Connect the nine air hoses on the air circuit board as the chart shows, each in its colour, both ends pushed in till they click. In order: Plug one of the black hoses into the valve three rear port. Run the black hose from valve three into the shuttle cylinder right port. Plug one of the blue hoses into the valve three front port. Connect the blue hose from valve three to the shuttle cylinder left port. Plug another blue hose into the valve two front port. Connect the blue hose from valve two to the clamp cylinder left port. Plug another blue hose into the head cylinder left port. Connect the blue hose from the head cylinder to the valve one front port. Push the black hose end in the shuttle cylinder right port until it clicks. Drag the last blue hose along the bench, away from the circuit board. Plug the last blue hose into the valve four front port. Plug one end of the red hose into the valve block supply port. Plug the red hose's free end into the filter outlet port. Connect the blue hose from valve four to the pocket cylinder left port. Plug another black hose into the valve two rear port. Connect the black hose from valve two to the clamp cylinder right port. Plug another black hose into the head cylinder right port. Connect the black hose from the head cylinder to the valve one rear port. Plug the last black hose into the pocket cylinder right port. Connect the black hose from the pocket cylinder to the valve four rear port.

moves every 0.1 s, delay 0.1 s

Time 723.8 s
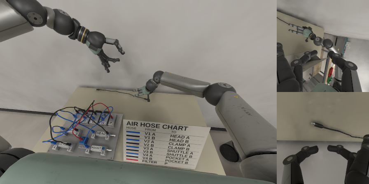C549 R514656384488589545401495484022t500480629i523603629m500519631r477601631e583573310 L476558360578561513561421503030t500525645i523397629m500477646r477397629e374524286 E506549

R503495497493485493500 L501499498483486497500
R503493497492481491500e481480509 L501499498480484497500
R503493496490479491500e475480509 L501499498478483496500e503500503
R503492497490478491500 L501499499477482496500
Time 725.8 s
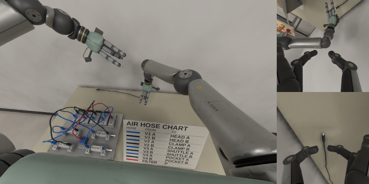C549 R518658379500600500462500407022t500480629i523603629m500519631r477601631e547561315 L476558360578562513462529588030t500525645i523397629m500477646r477397629e374530289 E506549

L501499499479483496500
L501499498479483497500
L501500498478483497500
L501499498478483496500
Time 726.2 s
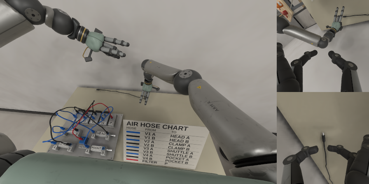C549 R518658379500600500462500407022t500480629i523603629m500519631r477601631e547561315 L476558361578561514446554565030t500525645i523397629m500477646r477397629e374531289 E506549

L501499499478483496500e501500502
L501499499479483496500
L501499498479483496500
L501499498478483496500
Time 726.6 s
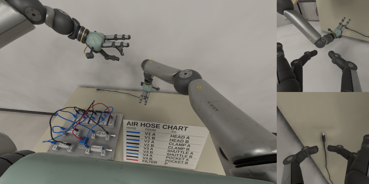C549 R518658379500600500462500407022t500480629i523603629m500519630r477601631e547561315 L476558361578562514437574523030t500525645i523397629m500477646r477397629e374532289 E506549

L501499498478483497500
L501499498478483497500
L501499498479483496500
L501499499479482496500
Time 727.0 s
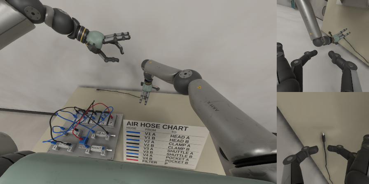C549 R518658379500600500462500407022t500480629i523603629m500519630r477601631e547561315 L475558360577562513441578481030t500525645i523397629m500477646r477397629e374533290 E506549

L501499499478482496500
L501499498480484496500
L501499498482486497500e501499501
L501499498487490498500
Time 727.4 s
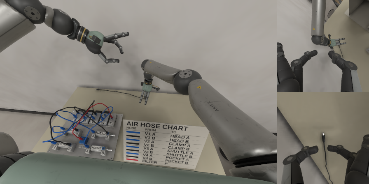C549 R518658379500600500462500407022t500480629i523603629m500519630r477601631e547561315 L475558361578561514455569443030t500525645i523397629m500477646r477397629e374535291 E506549

L501499498492493499500
L501499498496497499500
hold
L501499499500500500500
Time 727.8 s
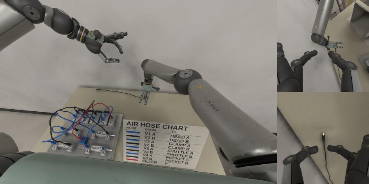C549 R518657379500600500462500407022t500480629i523603629m500519631r477601631e547561315 L475558360577562514464561429030t500525645i523397629m500477646r477397629e374535291 E506549

hold
hold
hold
R502499496
R502499495
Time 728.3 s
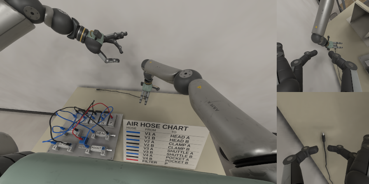C549 R518658379500600500462500407022t500480629i523603629m500519631r477601631e547561315 L475558360578561513464561429030t500525645i523397629m500477646r477397629e374535291 E506549

hold
hold
hold
R502505497501500503500
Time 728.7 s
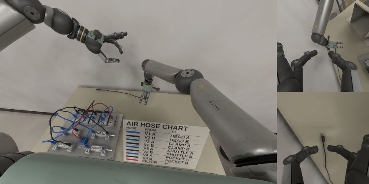C549 R518658378500600500462500407022t500480629i523603629m500519631r477601631e549560315 L475558360578562513464561429030t500525645i523397629m500477646r477397629e374535291 E506549

R502511497503500506500
R502518496504499511500
R501522497506499514500
R501522497505499513500
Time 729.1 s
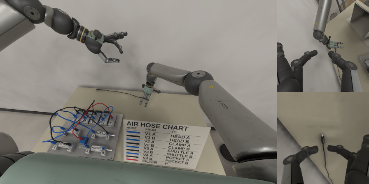C549 R518664378489599504463499407022t500480629i523603629m500519631r477601631e559562316 L475558360578561513464561429030t500525645i523397629m500477646r477397629e374535291 E506549

R500519497504499509500
R500516498502500505500
R500515498
R500510499
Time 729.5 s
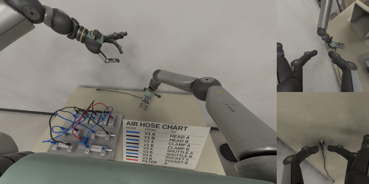C549 R517672378478597508463500407022t500480629i523603629m500519631r477601631e570569314 L475558360578562513464561429030t500525645i523397629m500477646r477397629e374535291 E506549

R501507498
hold
hold
hold
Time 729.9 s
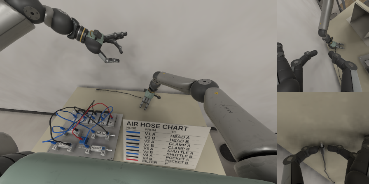C549 R518675378478597508463499407022t500480629i523603629m500519630r477601631e569571314 L475558361578562513464561429030t500525645i523397629m500477646r477397629e374535291 E506549

R501500499t500503500m500497500r500502498
Rt500505500m500495500
hold
R501500498m500495500
